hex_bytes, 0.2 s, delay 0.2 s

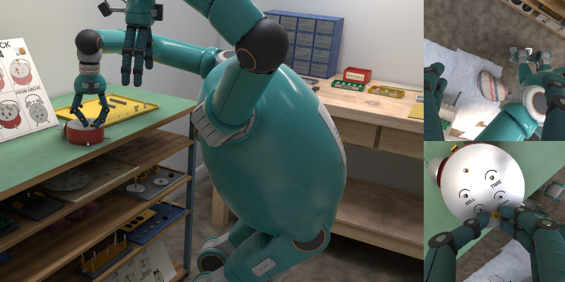R -328 488 1390, 0 100 1, 95 0 31, 14, tips 0 -16 145, 12 15 147, -12 15 147. L -130 231 991, 0 100 0, 11 0 99, 126, tips 0 75 145, 12 -74 147, -12 -74 147. Base. Camera 559, 2 36 93, 100 -6 0

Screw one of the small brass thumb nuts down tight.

800800800800800800FF980083080180082B7F98007C6802800800800800800800000800800800800800800800800800800800800
